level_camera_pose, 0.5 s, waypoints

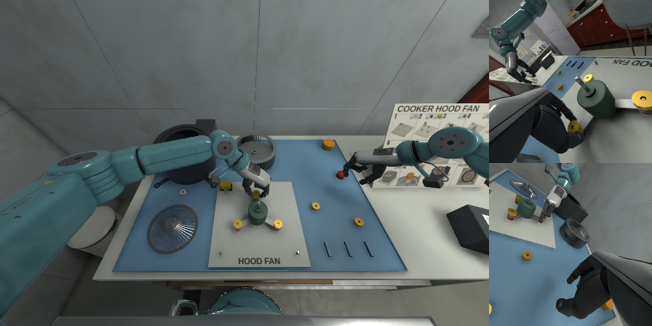R 358 428 314, 0 100 0, -78 0 63, 19, tips 15 23 124, 16 71 125, 6 43 74. L 41 486 288, 1 100 0, -98 1 18, 10, tips 17 -29 124, 18 -63 126, 7 -45 63. Base. Head 0 49. Camera 1332, 0 75 66, 100 0 0
R589607329500600500422500563019t500500500i500500500m500500500 L510621322501600500402501518010t500500500i500500500m500500500 B500500500 E500500

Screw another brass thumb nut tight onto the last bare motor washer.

Rt499500500i500501500 L510620323501600500402501518020t500506500i497491499m500501506 E499501
